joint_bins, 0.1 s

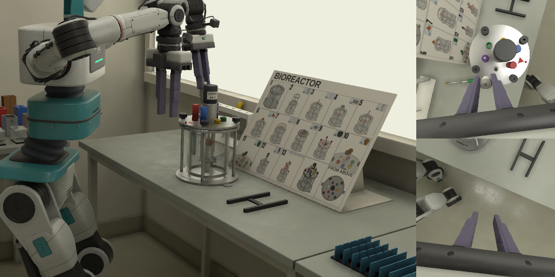R joints 121 58 -100 111 -69 100 1, 400 -270 280, 0 -1 -100, 78 -62 0, 36. L joints 123 35 -103 101 110 -82 33, 474 120 296, 18 -10 -98, -50 -86 0, 26. Torso joints 349. Base. Camera 585 -1874 607, -4 97 -24, 100 5 4

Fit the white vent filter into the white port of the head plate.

128 128 128 128 128 128 128 72 127 123 127 127 128 131 132 0 128 128 128 128
